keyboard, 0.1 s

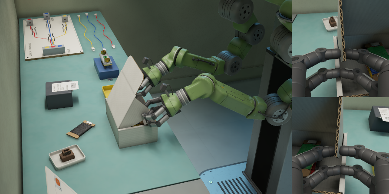R -73 780 1338, -83 45 -33, -39 -3 92, 0, tips 18 -9 130, 18 6 129, -18 6 130, -18 -6 130. L -12 780 1133, -87 46 -17, -17 3 98, 0, tips 18 10 130, 18 -6 130, -18 -6 130, -18 6 130. Base. Camera 891, 0 52 86, 100 0 0

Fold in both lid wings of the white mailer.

L> z3 index 0 -2 0 middle 0 -2 0 ring 0 2 0
